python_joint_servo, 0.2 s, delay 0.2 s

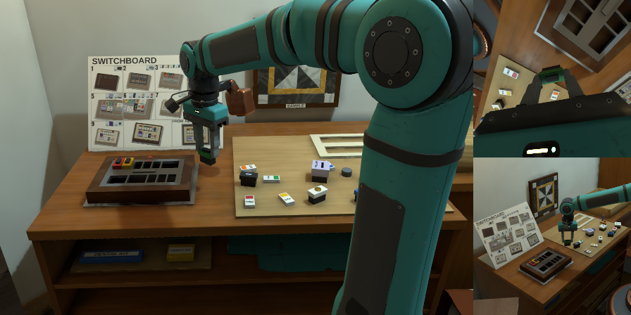R joints -38 -5 112 0 73 74, 480 326 895, 0 -1 -100, 59 81 0, 44. Camera -379 145 1318, 88 11 -46, 12 -99 -1
arm.servo_j([-0.663, -0.090, 1.956, -0.006, 1.277, 1.294])
arm.gripper.move(0.044)

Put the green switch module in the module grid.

arm.servo_j([-0.790, 0.064, 1.790, -0.002, 1.283, 2.004])
arm.gripper.move(0.034)
